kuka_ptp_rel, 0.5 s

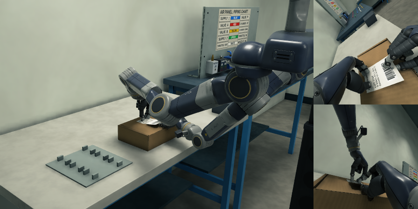R joints -81 72 138 76 105 -60 -166, 540 11 94, 91 0 -42, 40 -30 87, 5, tips 13 31 124, 16 60 126, 6 42 68, -10 41 60, -22 40 54. L joints 2 66 -37 37 66 -78 -62, 628 8 86, 0 1 -100, -16 99 1, 21, tips 15 -28 125, 24 -65 125, 6 -64 125, -10 -40 66, -21 -39 59. Torso joints 543. Base. Camera -277 1097 610, 58 -75 -31, -78 -62 4

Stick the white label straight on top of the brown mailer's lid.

R: PTP_REL {A1 -0.49, A2 -0.12, A3 0.45, A4 0.24, A5 0.27, A6 -0.37, A7 0.13}
R: GRIP(8.6)
R: SET_thumb({thumb_x 0.7, thumb_y -1.1, thumb_z -0.6})
R: SET_middle({middle_x 0.1, middle_y -0.7, middle_z 1.3})
R: SET_ring({ring_x 0.1, ring_y 0.2, ring_z 0.8})
R: SET_little({little_x -0.5, little_y 0.1, little_z 0.7})
L: PTP_REL {A1 -0.14, A2 0.08, A3 0.07, A4 -0.62, A5 0.05, A6 0.22, A7 -0.42}
L: GRIP(20.6)
L: SET_thumb({thumb_x 0.0, thumb_y -0.3, thumb_z -1.0})
